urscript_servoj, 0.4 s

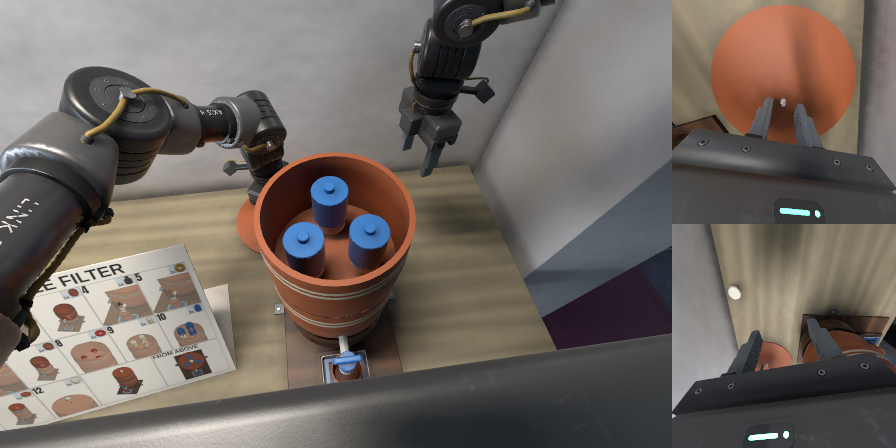R joints 113 24 -126 101 -61 16 59, 540 -220 262, 0 0 -100, -96 -26 0, 64. L joints 85 -5 -132 53 -52 19 -144, 606 76 57, 0 0 -100, 87 -50 0, 30. Torso joints 734. Base. Head -7 57. Camera 120 -9 717, 54 -7 -84, -13 -99 0
servoj([1.9773, 0.4236, -2.1912, 1.7578, -1.0691, 0.2793, 1.0244]) # right
rq_move(107) # right
servoj([1.4764, -0.0852, -2.2980, 0.9276, -0.9105, 0.3244, -2.5052]) # left
rq_move(185) # left
set_torso([0.734])
set_base([0.000, 0.000, 0.0000])
set_head([-0.1308, 1.0000])

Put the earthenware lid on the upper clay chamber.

servoj([1.4359, -0.1006, -2.3208, 0.8736, -0.8878, 0.3300, -2.5207]) # left
set_base([0.000, 0.000, -0.0002])
